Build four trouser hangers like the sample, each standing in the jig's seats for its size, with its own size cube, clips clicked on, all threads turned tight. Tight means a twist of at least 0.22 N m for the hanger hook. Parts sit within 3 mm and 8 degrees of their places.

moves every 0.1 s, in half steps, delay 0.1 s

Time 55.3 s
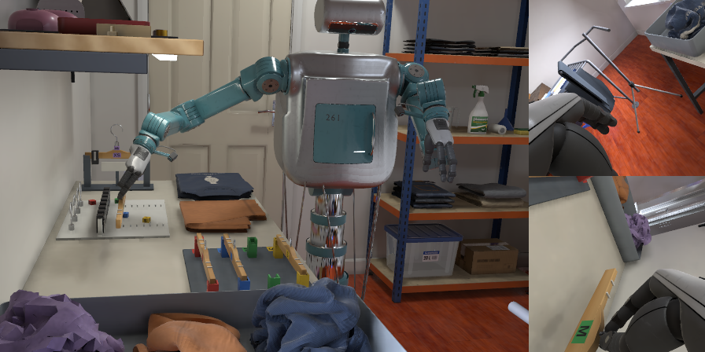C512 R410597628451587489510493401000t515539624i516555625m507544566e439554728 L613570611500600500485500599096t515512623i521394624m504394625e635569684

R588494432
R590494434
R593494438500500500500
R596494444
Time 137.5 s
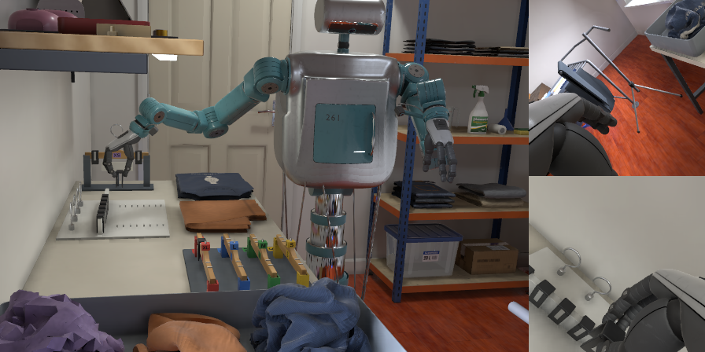C512 R391597695499600501402499480016t515530624i524561626m506562625e458562760 L613570611500600500485500599096t515512623i521394624m504394625e635569684

R555498396e471508443
R558498398e472508437
R560498400e468500436
R564498403e467496434
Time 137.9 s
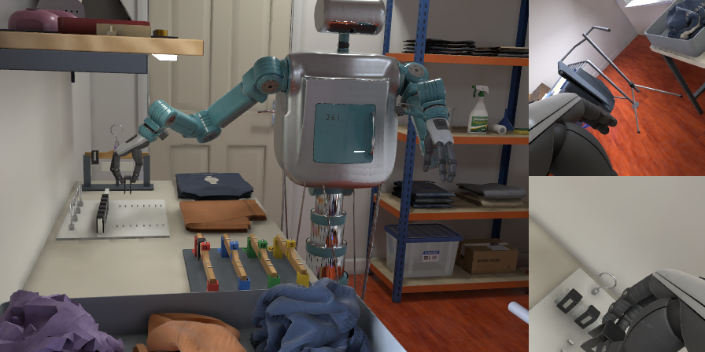C512 R403597674499600501402500480016t515530624i524561626m506562625e452564748 L613570611500600500485500599096t515512623i521394624m504394625e635569684

R569498407e473498429
R573498410e480500424
R578500414t502511497i499493498m500496499e486500421
R580498417
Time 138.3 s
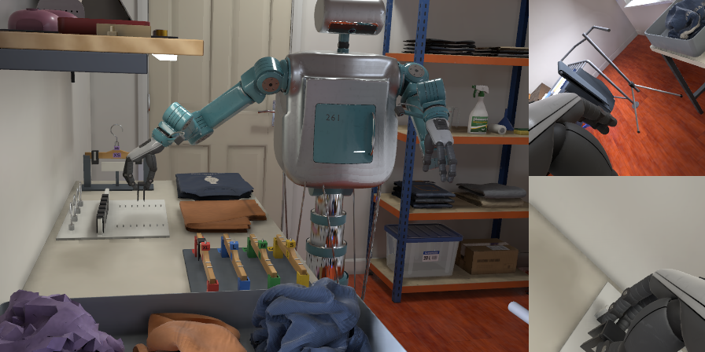C512 R416596656499600501402499480016t515530624i524561626m506562625e446564733 L613570611500600500485500599096t515512623i521394624m504394625e635569684

R585498421
R589498424
R592500430
R594500434
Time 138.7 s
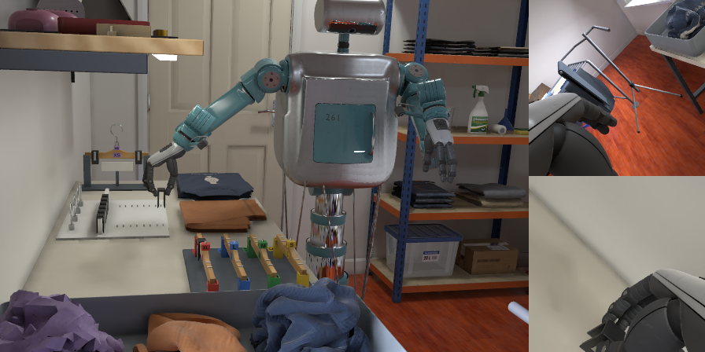C512 R436596638499600500402499480016t515530624i524561626m506562625e446565715 L613570611500600500485500599096t515512623i521394624m504394625e635569684

R599500435e533510413
R601498435e511474408
R597498439e492438406
R590498444e496428406
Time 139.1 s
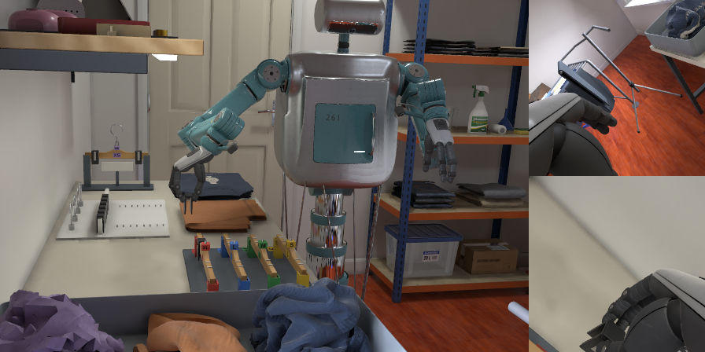C512 R456596624499600500402499480016t515530624i524561626m506562625e451565696 L613570611500600500485500599096t515512623i521394624m504394625e635569684

R589498442e518440405
R591504438500500498500e541460408
R588514434e562486420
R575530442e569510441
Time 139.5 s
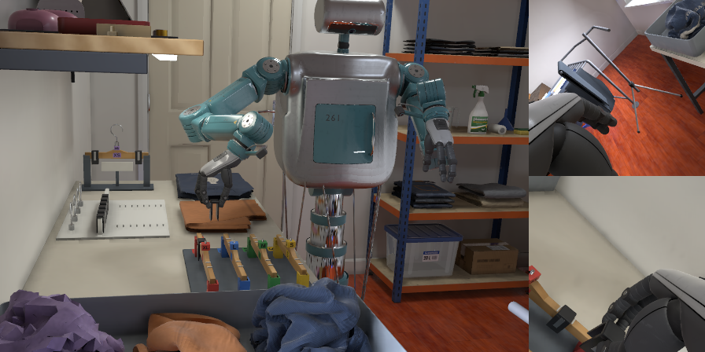C512 R475596611499600500402499480016t515530624i524561626m506562625e454553676 L613570611500600500485500599096t515512623i521394624m504394625e635569684

R545550460e555522469
R520554479e531520490
R505532493
R502510500498500500500
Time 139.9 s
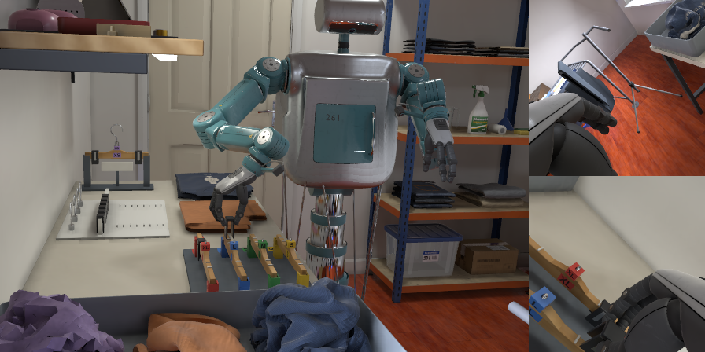C512 R483604604499600501402500480016t515530624i524561626m506562625e465556668 L613570611500600500485500599096t515512623i521394624m504394625e635569684

hold
hold
hold
R498500498500502500500
R498502498500504498500
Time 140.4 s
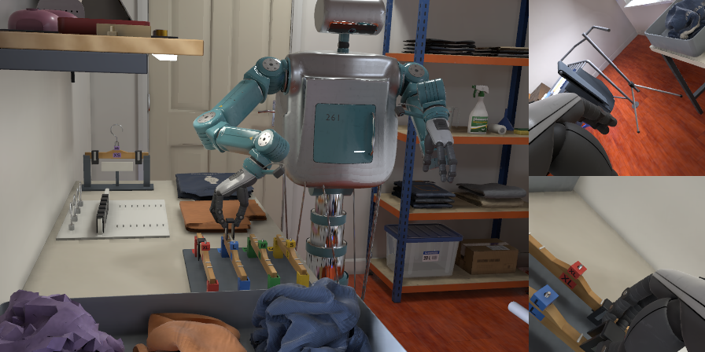C512 R483606604499600500402499480016t515530624i524561626m506562625e466556668 L613570611500600500485500599096t515512623i521394624m504394625e635569684

R500504498
R500508500
R500508500
R500508500
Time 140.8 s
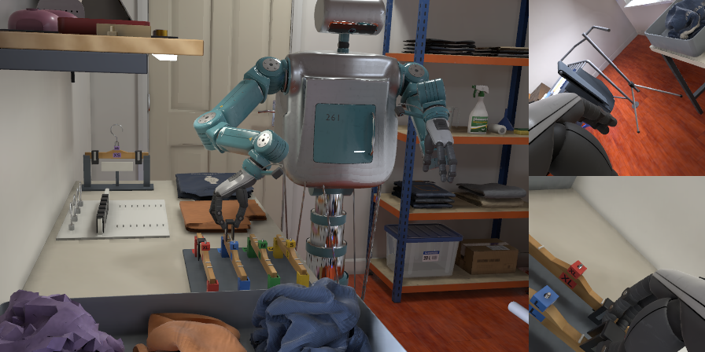C512 R483607604500600500402500482016t515530624i524561626m506562625e466557668 L613570611500600500485500599096t515512623i521394624m504394625e635569684

R500508500
R500510500
hold
hold
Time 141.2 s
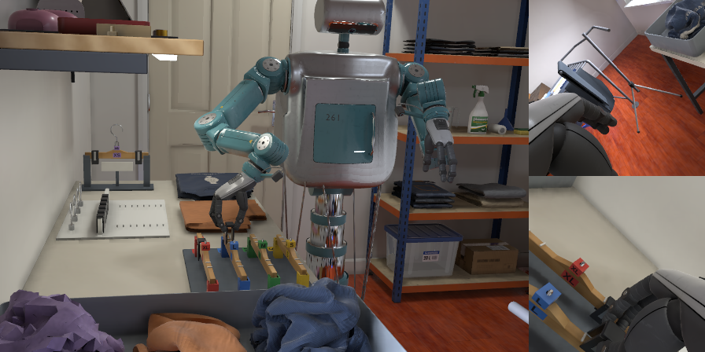C512 R483608604500600500402500482016t515530624i524561626m506562625e467557669 L613570611500600500485500599096t515512623i521394624m504394625e635569684

hold
R500520500t503514496i498491497m500494498
R500540500t504526490i497485494m500489495
R500546502t506537483i496479492m499483492
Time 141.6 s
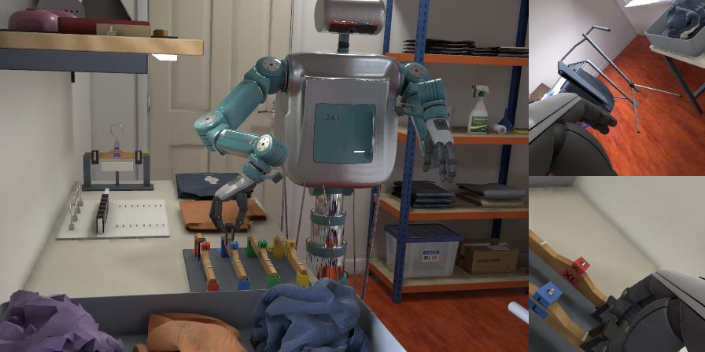C512 R483609604500600500402500482016t515530624i524561626m506562625e467558669 L613570611500600500485500599096t515512623i521394624m504394625e635569684

R500540500t505537482i496479491
R500534500
R500528500i496479491
R500524500
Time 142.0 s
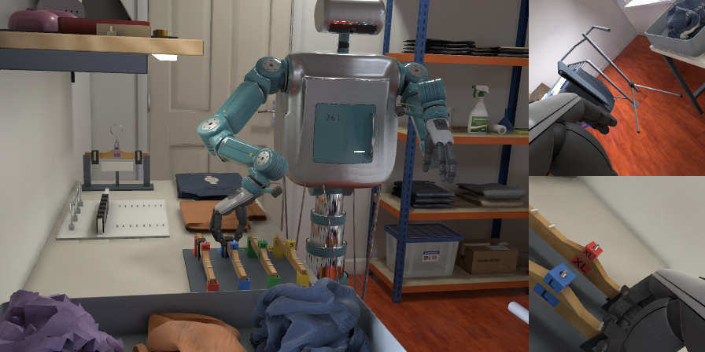C512 R483619604500600500402500482014t515532624i523561626m507561625e469561670 L613570611500600500485500599096t515512623i521394624m504394625e635569684

R500532502
R500534502502500500500t505536483m499483491
R500536502
hold
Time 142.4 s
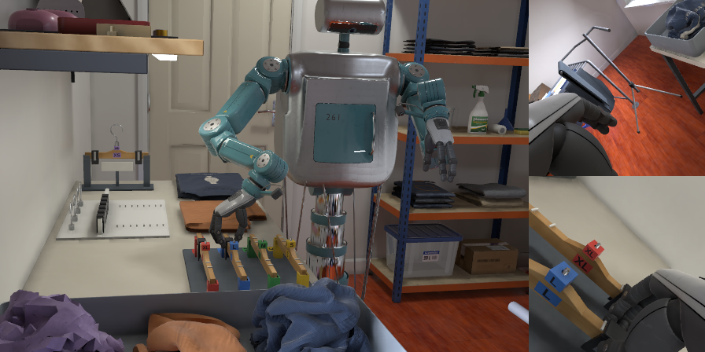C512 R483619604500600499402499482014t514532624i523560625m506561625e470561670 L613570612500600500485500599096t515512623i521394624m504394625e635569684

hold
R500514502
R500498502t504528489i498485495m498487495
R502496500t501510497i499495498m499495498
